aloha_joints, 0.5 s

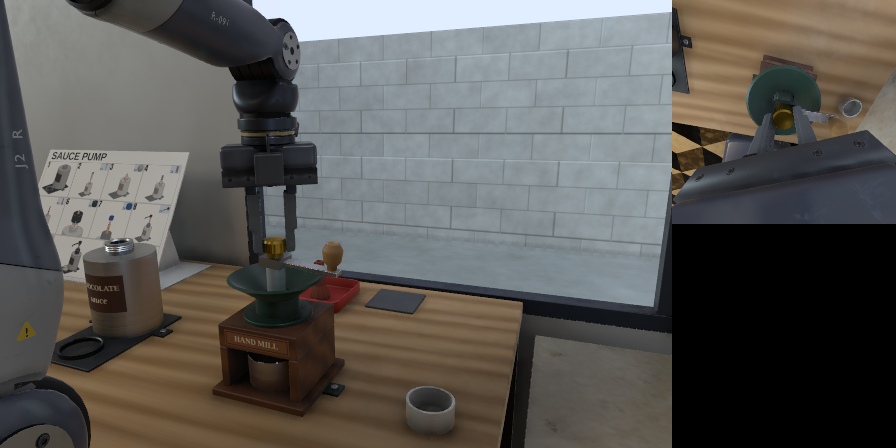R joints -6 12 90 0 78 149, 427 39 992, 0 0 -100, 60 -80 0, 28. Torso joints 397. Camera -46 -337 1157, 83 50 -23, 51 -86 -2
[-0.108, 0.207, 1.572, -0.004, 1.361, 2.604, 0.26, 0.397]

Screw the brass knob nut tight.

[-0.109, 0.202, 1.579, 0.000, 1.352, 2.877, 0.18, 0.396]
